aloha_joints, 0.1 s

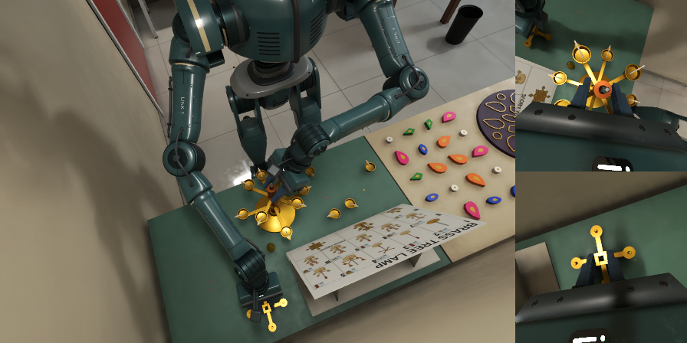R joints 60 29 -77 44 -120 46 26, 666 -314 40, 45 -4 -89, -7 -100 0, 22. L joints 65 2 -80 88 -113 64 -3, 406 -183 196, 5 -54 -84, -99 -10 0, 37. Torso joints 452. Base. Camera 691 -263 913, -45 8 -89, 36 93 -9
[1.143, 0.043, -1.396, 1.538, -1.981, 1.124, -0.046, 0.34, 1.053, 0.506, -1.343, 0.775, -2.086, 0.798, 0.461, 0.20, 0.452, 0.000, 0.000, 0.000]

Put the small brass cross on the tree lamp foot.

[1.145, 0.047, -1.394, 1.546, -1.980, 1.127, -0.042, 0.34, 1.074, 0.658, -1.341, 1.039, -2.055, 0.866, 0.400, 0.00, 0.452, 0.000, 0.000, 0.000]
